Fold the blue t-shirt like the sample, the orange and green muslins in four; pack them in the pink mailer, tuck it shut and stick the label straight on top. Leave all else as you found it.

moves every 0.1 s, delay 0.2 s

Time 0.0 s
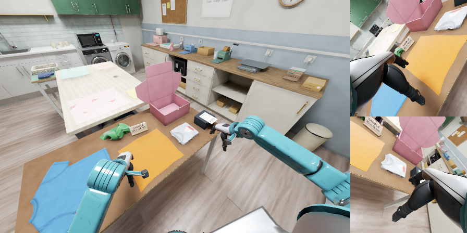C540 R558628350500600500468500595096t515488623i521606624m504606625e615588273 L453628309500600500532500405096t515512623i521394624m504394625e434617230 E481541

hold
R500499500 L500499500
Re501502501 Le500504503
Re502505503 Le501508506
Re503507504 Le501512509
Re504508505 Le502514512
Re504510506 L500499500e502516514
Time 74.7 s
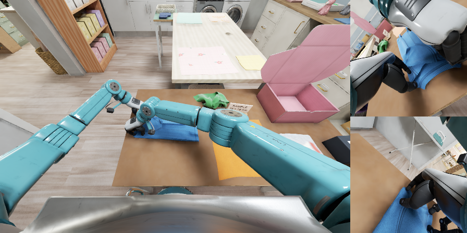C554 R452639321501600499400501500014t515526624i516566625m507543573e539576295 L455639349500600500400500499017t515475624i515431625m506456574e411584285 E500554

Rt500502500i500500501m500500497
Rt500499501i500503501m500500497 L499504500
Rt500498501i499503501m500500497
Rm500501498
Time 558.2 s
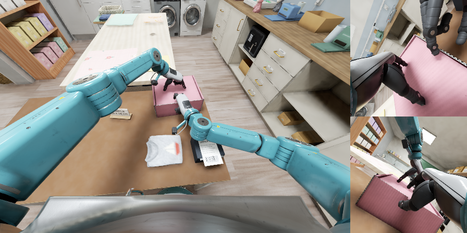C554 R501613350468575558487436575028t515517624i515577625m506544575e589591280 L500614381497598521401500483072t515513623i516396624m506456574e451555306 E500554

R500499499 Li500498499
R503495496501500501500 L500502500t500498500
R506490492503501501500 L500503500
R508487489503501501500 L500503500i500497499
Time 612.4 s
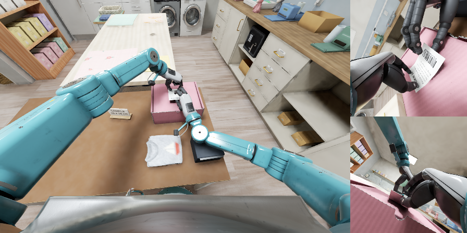C554 R503607356463544582496411546026t515526625i521567625m504567626e587598273 L500613378500598521401502488017t515475624i516431625m506457574e444557306 E500554

R501500497
R501500497 L498506501t502505501
R501501496
R501501496
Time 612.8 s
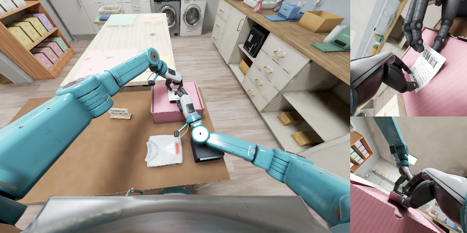C554 R503607354463544582496411546026t515526625i521567625m504567626e588598272 L500613378500598521401502488017t515475624i516431625m506457574e444557306 E500554

R501500496 L498506500
R501500495 Lt501505501
R501500496
R500500498
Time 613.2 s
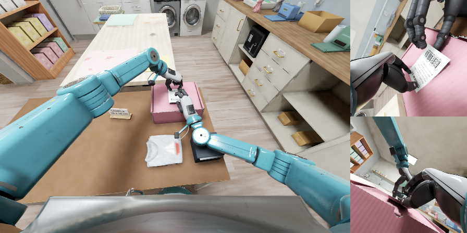C554 R504607352463544582496411546026t515526625i521567625m504567626e589598271 L500612378500598521401502488017t515476624i516431625m506457574e444557306 E500554

hold
Lt501506501
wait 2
R500499497 L498504500
R500497493 L498503500
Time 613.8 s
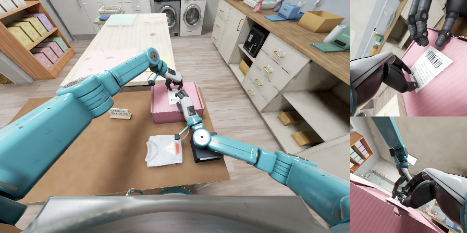C554 R504607351463544582496411546026t515526625i521567625m504567626e589599271 L500612378500598521401502488017t515476624i516431625m506457574e444557306 E500554

R502496491 L498500499500501500500
R503496490 L498499497500501501500
R505496490 L499498494500501502500
R506495489 L501498491t499498500
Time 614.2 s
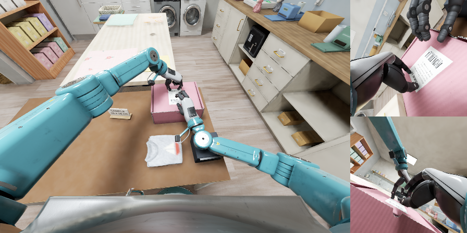C554 R505605347463544582496411546026t515526625i521567625m504567626e591599268 L499612377499598521401501489022t516480625i516431625m506457574e443557306 E500554

R507494488 L501499490t499496499
R508494487e512496495 L500500491t499495499
R510494487 L500500491500500501500
R513493486 L501500491
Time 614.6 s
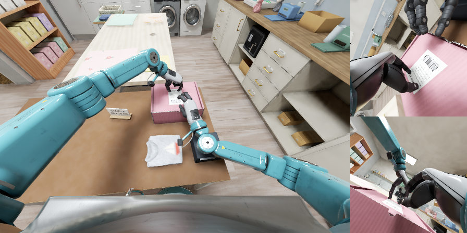C554 R508602342463544582496411546026t515526625i521567625m504567626e595598266 L500612374498598521401500490019t515478625i516431625m506457574e437558305 E500554

R516493484500499501500 L501500492
R518493484 L501500493
R521493483 L500500494
R523492482501499500500 L500501495
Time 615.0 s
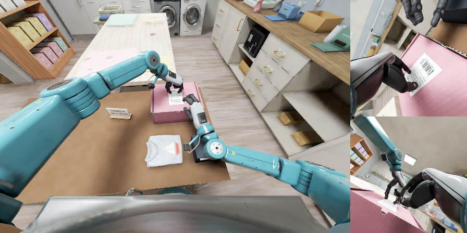C554 R515599335462544581496411546026t515526625i521567625m504567626e603595261 L500612370497598521401499490018t515476624i516431625m506457574e434558305 E500554

R526492481e527483485 L501502495
R528492480501499501500e528479485 L501503495
R530492479 L500504496
R531491478501499500500 L500504496
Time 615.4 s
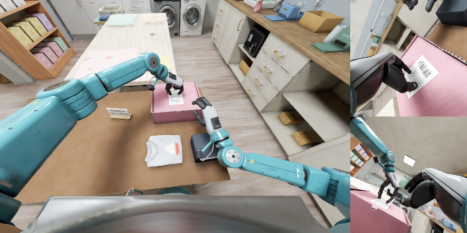C554 R525596328460543581496411546026t515526625i521567625m504567626e614588255 L500612368497598521401499490018t515476624i516431625m506457574e432559305 E500554

R534491478501499500500
R536491477501499501500
R538490476501498501500 L500502500499501501500
R536491477
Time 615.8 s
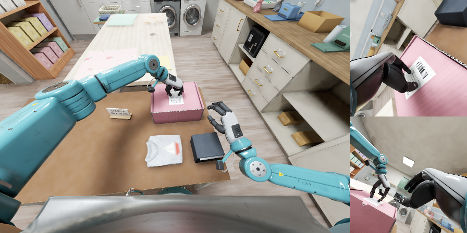C554 R541592317459542581496411545026t515526625i521567625m504567626e627575246 L500613367497598521401499490018t515476624i515431625m506457574e431560304 E500554

R523494486 Li500499500
R508498495 L500502499500500500500
Li499499500
hold
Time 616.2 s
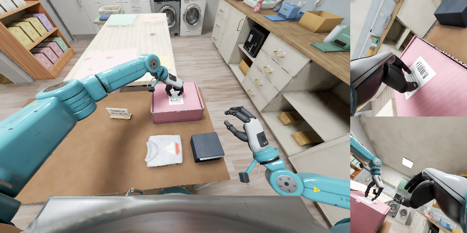C554 R549589311458542580496410544026t515526625i521567625m504567626e633562240 L500613367497598521400499490018t515476624i515431625m506457574e431560304 E500554

hold
L500502500i500499501
L500504501
L500505501
L500506501
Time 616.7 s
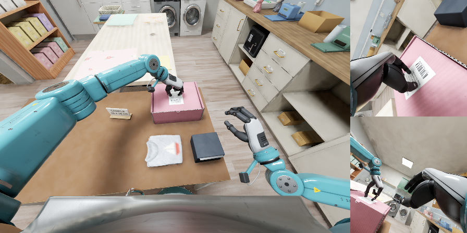C554 R549589312458541581496410544026t515526625i521567625m504567626e633562240 L500613367497598521400499490017t515476624i515431625m506457574e431560305 E500554

L499507501i500497500
hold
hold
Li500496501
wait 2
Lt500501500i499495501
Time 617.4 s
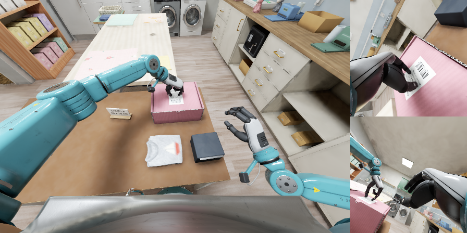C554 R549589312458541581496410544026t515526625i521567625m504567626e633562241 L500613368498598521400500490017t515475624i515431625m506457574e431560305 E500554

Lt500501501
hold
L499507501
Lt500502500
Li500495501
hold
Lt500502500
Li499494501
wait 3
L500501501
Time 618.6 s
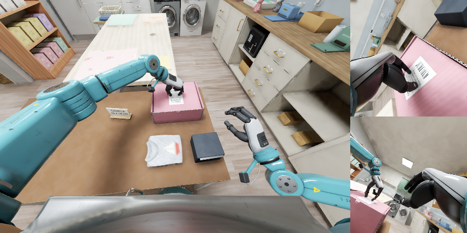C554 R549589312458541581496410544026t515526625i521567625m504567626e633562240 L500613368498598521400500490018t515476624i515431625m506457574e431560305 E500554

L499500500i499493501
L500499500
L500497499t500499500
L501496497i499500500
L501497494i500504499
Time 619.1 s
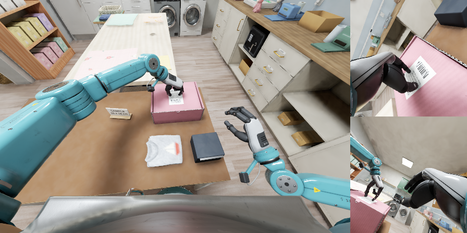C554 R549589312458542581496410544026t515526625i521567625m504567626e633562240 L500613367497598520400499490022t515477624i514425626m506456574e431559304 E500554

L501498491i501505499
L500499489
L501500488
L501501488i500502500
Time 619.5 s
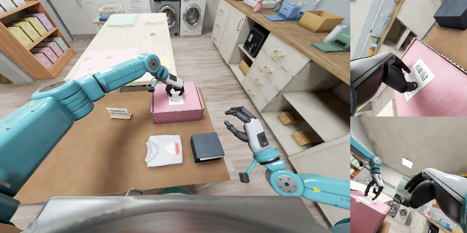C554 R549589312458541581496410544026t515526625i521567625m504567626e633562240 L500611364497598521400499490019t515476624i515429625m506457574e428559304 E500554

L501502489i500501500
L501503489
L501504492
L500504494
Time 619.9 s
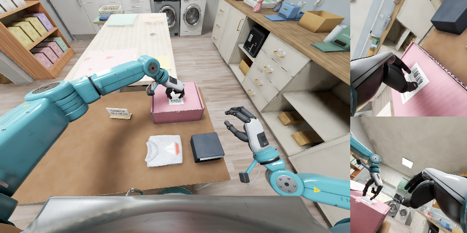C554 R549589312458541581496410544026t515526625i521567625m504567626e633562240 L501612359497598521400499490018t515476624i515430625m506457574e425560303 E500554

L500504496
L501503498
L501502499
hold
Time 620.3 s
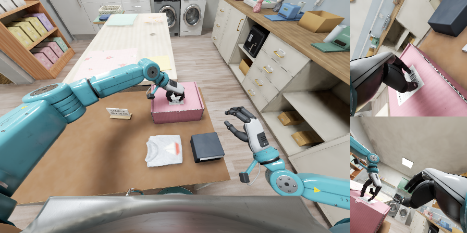C554 R549589312458541581496410544026t515526625i521567625m504567626e633562240 L501613357497598521400499490018t515476624i515430625m506457574e424561303 E500554

hold
hold
L500503500
L500504500
L499505500
L499506500
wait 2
L499507501
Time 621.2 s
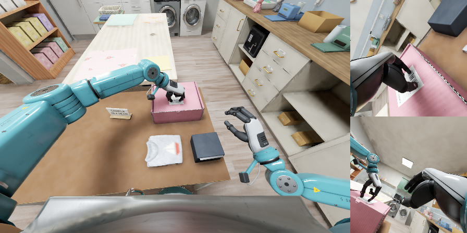C554 R549589312458541581496410544026t515526625i521567625m504567626e633562240 L501614357497598521400499490018t515477624i515431625m506457574e424561303 E500554

Li500499501
hold
Li499498501
L499507500
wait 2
Li500496501
hold
L499506501t501499500
hold
Li500495500
hold
L499507500
Li499495501
hold
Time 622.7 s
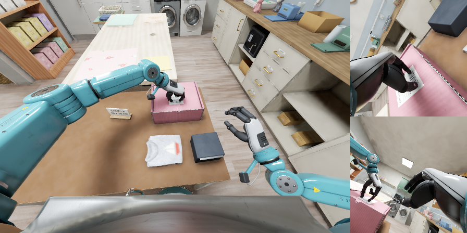C554 R549589312458541581496410544026t515526625i521567625m504567626e633562240 L501614357497598521400499490017t515476624i515431625m506457574e424561303 E500554

hold
L499506500
L499505500
L499504501
L500504503
L500504506t500501501
L499503508
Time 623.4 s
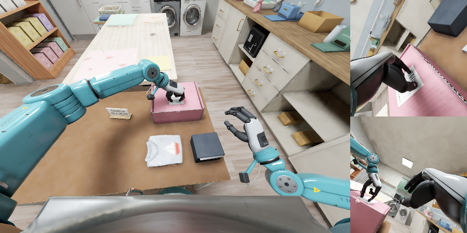C554 R549589312458541581496410544026t515526625i521567625m504567626e633562240 L501613357498598521400500490017t515475624i515430625m506457574e424561303 E500554

L498503508
L498503508
L498503507
Li500500501
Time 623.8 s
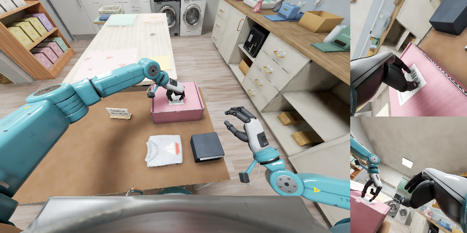C554 R549589312458541581496410544026t515526625i521567625m504567626e633562240 L501613360497598520400499490019t516476625i515427626m506457574e426561303 E500554

Lt499501499i500501500
hold
Li500502499
hold
L499504501i500503499
L499505502t500499500i500503500
